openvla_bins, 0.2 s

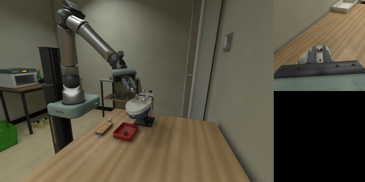R -24 -12 536, 40 67 -62, -90 17 -40, 18. Base. Camera 348, 1 -97 -25

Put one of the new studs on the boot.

129 139 138 120 121 134 0 128 128 128
